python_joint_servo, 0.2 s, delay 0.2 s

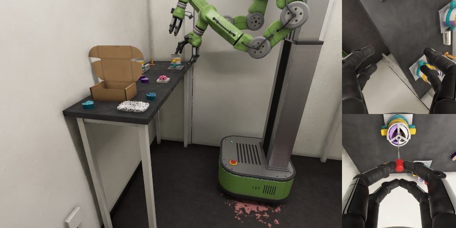R joints -8 6 69 60 110 157 30, 591 -135 1034, 33 0 -94, 1 100 1, 8, tips 18 -11 146, 18 13 146, -18 5 145, -18 -5 145. L joints -19 -34 63 95 142 115 -48, 481 61 914, 49 -16 -86, 74 -44 50, 85, tips 18 51 147, 18 -51 147, -18 -50 147, -18 50 147. Torso joints 669. Base. Camera 274 1233 1115, 22 -87 -43, -97 -24 -3
right.servo_j([-0.144, 0.106, 1.205, 1.053, 1.913, 2.734, 0.515])
right.gripper.move(0.008)
right.move_thumb(0.018, -0.011, 0.146)
right.move_index(0.018, 0.013, 0.146)
right.move_middle(-0.018, 0.005, 0.145)
right.move_ring(-0.018, -0.005, 0.145)
left.servo_j([-0.330, -0.587, 1.103, 1.660, 2.475, 2.004, -0.839])
left.gripper.move(0.085)
left.move_thumb(0.018, 0.051, 0.147)
left.move_index(0.018, -0.051, 0.147)
left.move_middle(-0.018, -0.050, 0.147)
left.move_ring(-0.018, 0.050, 0.147)
torso.move(0.669)
base.move(0.000, 0.000, 0.000)

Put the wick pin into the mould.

right.servo_j([-0.139, 0.103, 1.149, 1.108, 1.959, 2.691, 0.555])
right.gripper.move(0.000)
right.move_thumb(0.018, 0.002, 0.140)
right.move_index(0.018, -0.006, 0.137)
right.move_middle(-0.018, -0.011, 0.136)
right.move_ring(-0.018, 0.011, 0.136)
left.servo_j([-0.330, -0.587, 1.102, 1.659, 2.475, 2.003, -0.838])
left.move_index(0.018, -0.050, 0.147)
left.move_ring(-0.018, 0.051, 0.147)
